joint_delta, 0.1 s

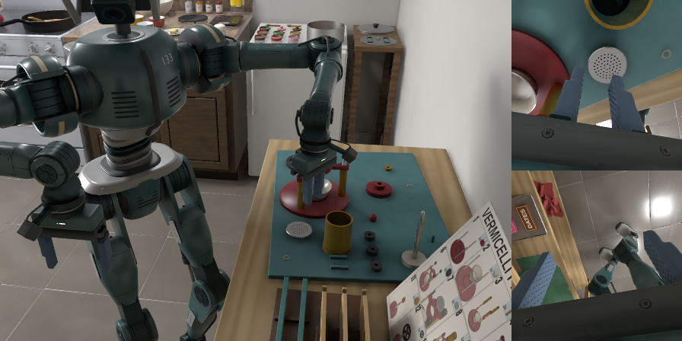R joints 107 68 -108 115 -85 86 -88, 404 -312 1013, 0 -1 -100, -72 -69 1, 96. L joints 95 48 -101 100 -88 82 -121, 471 223 973, 0 0 -100, 12 -99 0, 28. Torso joints 431. Base. Camera 1151 -480 1608, -68 53 -50, 62 78 -1

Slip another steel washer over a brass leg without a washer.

L469415502449485478537500 B500500500
